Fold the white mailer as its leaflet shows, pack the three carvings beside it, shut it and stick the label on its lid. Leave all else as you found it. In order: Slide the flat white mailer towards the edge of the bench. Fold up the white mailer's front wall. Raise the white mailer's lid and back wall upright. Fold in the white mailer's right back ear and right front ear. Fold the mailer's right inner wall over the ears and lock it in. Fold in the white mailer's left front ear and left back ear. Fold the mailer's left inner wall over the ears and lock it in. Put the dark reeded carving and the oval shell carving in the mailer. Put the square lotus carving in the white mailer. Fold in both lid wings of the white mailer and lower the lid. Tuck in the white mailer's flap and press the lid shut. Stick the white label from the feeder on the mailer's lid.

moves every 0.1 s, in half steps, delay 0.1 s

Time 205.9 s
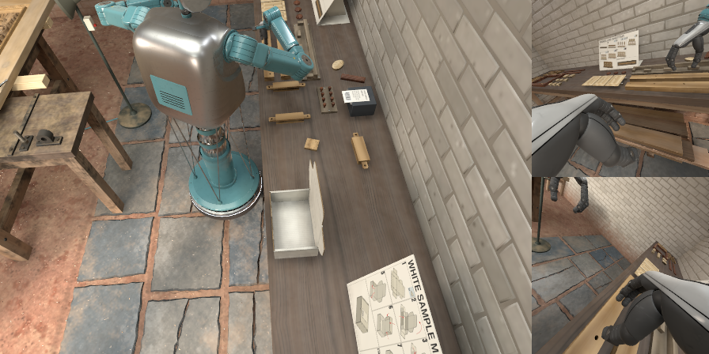C556 R478777641494600498480501598049t515515625i521579625m504579625e519753558 L395774668531590469431499428044t515483625i521424625m504424625e299723632

R562502474500508500500
R584502463500512497500
R592502460500512497500
R593502459499512498500
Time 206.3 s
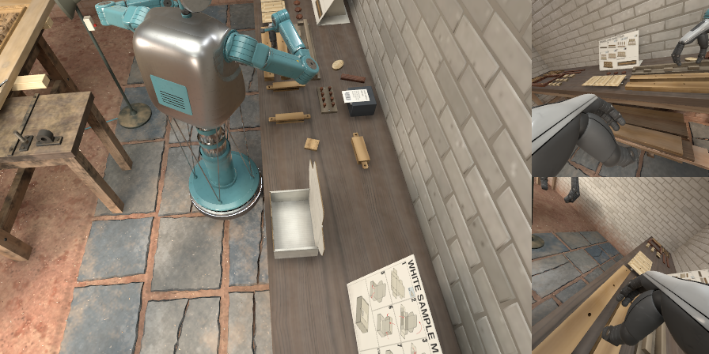C556 R492778636495600499486500599049t515515625i521579625m504579625e524751550 L395774668531590469431499428044t515483625i521424625m504424625e299723632

R593502459499512498500
R593502459499512498500
R594502461499512498500
R594502461500512497500
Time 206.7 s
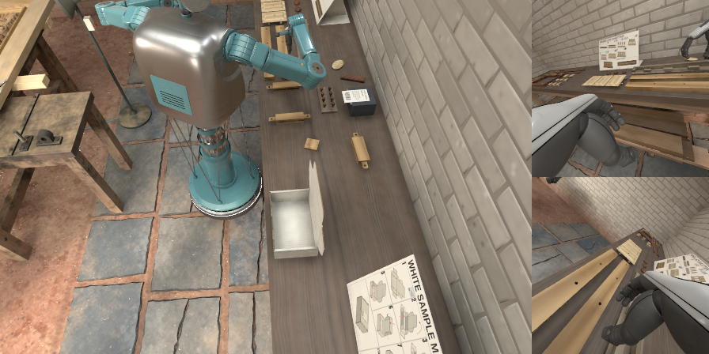C556 R512778627495600499495501600049t515515625i521579625m504579625e530745536 L395774668531590469431499428044t515483625i521424625m504424625e299723632

R594502461500514497500
R593502459499514498500
R595502458500512500500
R594502461502512499500
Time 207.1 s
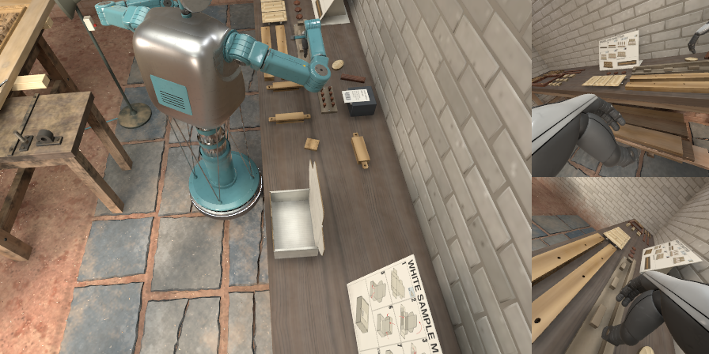C556 R532778618496600499504501600049t515515625i521579625m504579625e533738524 L395774668531590469431499428044t515483625i521424625m504424625e299723632

R594502461500512497500
R593502459500512497500
R593502459499512498500
R593502459499514498500
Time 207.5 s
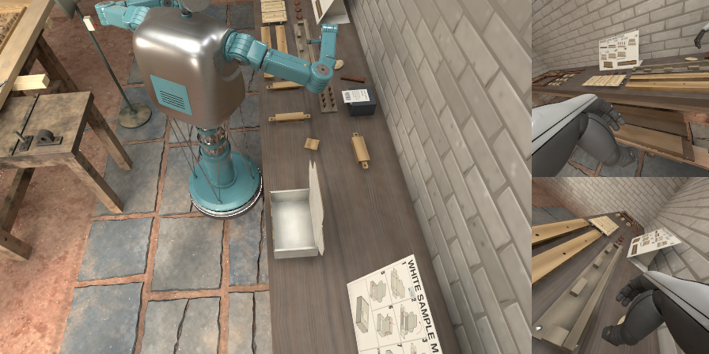C556 R552779610497600500513500599049t515515625i521579625m504579625e534732516 L395774668531590469431499428044t515483625i521424625m504424625e299723632

R594502461500514497500
R594502461499512496500
R593502459499512498500
R587500463499512498500
